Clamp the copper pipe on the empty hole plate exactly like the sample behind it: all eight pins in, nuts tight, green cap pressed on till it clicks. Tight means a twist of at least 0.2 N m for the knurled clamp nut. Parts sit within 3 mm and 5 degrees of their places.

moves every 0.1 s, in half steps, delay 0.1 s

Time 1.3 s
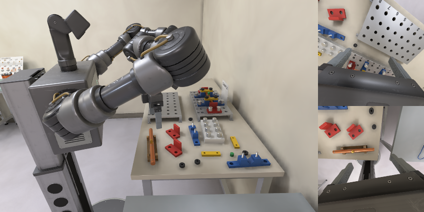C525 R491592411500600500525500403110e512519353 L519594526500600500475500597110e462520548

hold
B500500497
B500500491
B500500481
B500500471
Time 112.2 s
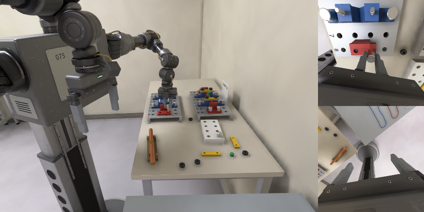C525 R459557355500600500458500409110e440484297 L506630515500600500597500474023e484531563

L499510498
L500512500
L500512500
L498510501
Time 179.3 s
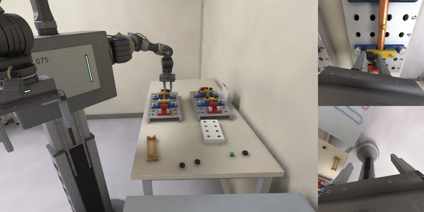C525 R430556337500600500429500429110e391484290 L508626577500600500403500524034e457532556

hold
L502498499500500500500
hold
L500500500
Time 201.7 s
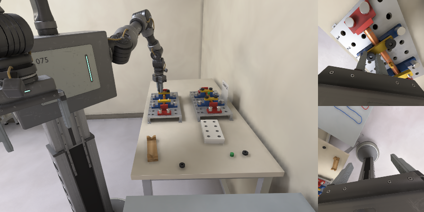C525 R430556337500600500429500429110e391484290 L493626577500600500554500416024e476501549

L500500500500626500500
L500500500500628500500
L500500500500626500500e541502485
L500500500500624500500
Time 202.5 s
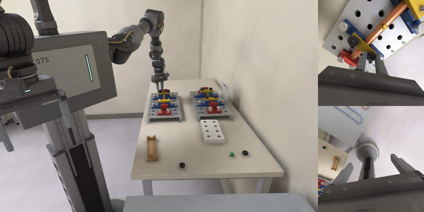C525 R430556337500600500429500429110e391484290 L493626577500600500414500449024e491501544

L498498501500408500500
L498498501500388500500e455494515
L500500500500378500500
L500500500500378500500
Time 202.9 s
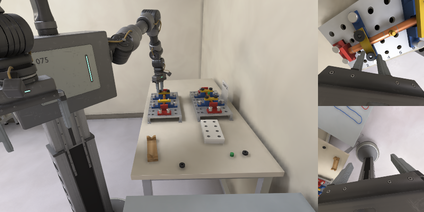C525 R430557337500600500429500429110e391484290 L493626577500600500444500417034e485500546

L500500500500378500500
L500500500500378500500
L500500500500378500500
L500498500500378500500e452514515
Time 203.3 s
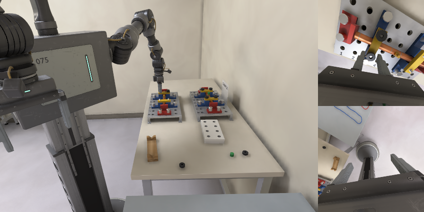C525 R430557337500600500429500429110e391484290 L493626577500600500517500402034e476501549

L500498500500378500500
L500500500500378500500
L498500501500378500500
L500500500500378500500
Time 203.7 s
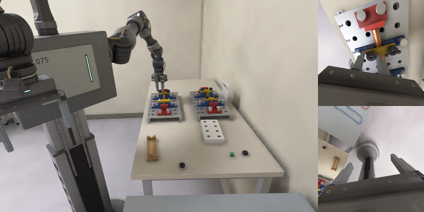C525 R430556337500600500429500429110e391484290 L493626577501600500586500449034e467504552

L500500500498380501500
L500500500498378501500
L500500500500376500500
L500500500501378502500
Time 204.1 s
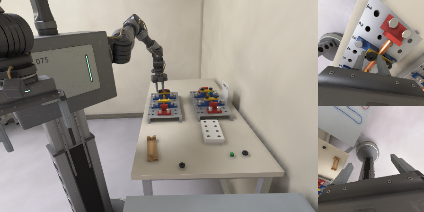C525 R430557337500600500429500429110e391484290 L493626577500600500590500543034e459508554

L499500498500380500500
L500500500500378500500
L500500500500376500500
L500500500500378500500
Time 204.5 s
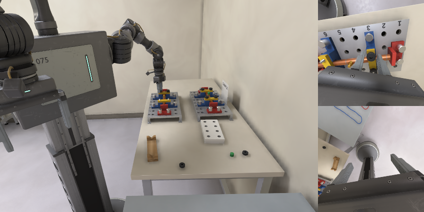C525 R430557337500600500429500429110e391484290 L493626577500600500537500593034e452515555

L500500500500390500500
L500500500500404500500
L500500500500442500500
L499500498500476500500
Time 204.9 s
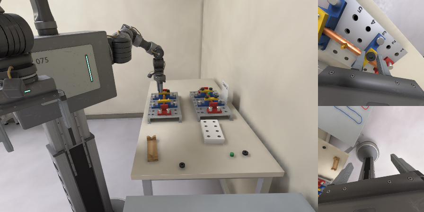C525 R430556337500600500429500429110e391484290 L493626577500600500450500587034e448521556

hold
hold
hold
L500500500500540500466
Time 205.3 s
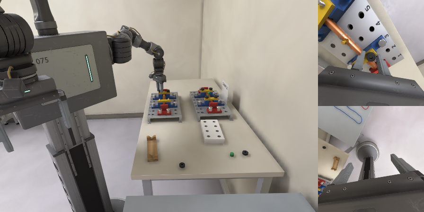C525 R430557337500600500429500429110e391484290 L493626577500600500441500581034e447522556

L500500500500580500500
L500500500498610501500
L500500500500620500500
L500500500500626500500e527470497
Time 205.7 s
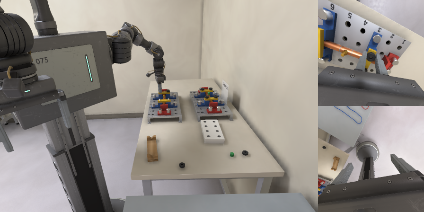C525 R430556337500600500429500429110e391484290 L493626577500600500484500599024e450518555

L500500500500626500500
L500500500500626500500
L500500500501628502500
L501500497501628502500
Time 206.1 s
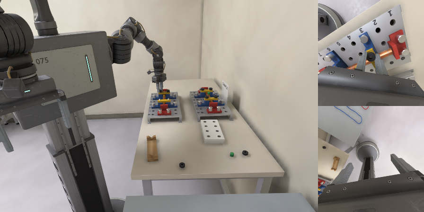C525 R430556337500600500429500429110e391484290 L493626577500600500574500567024e455512555

L499500498500628500500
L499500498500626500500
L499500498500624500500
L499500498500626500500
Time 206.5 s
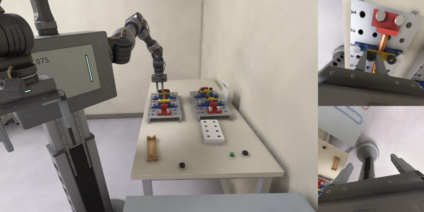C525 R430557337500600500429500429110e391484290 L493626577500600500599500484024e464505553

L499500498500628500500
L499500498500626500500e538486489
L499500498500624500500
L499500498500626500500
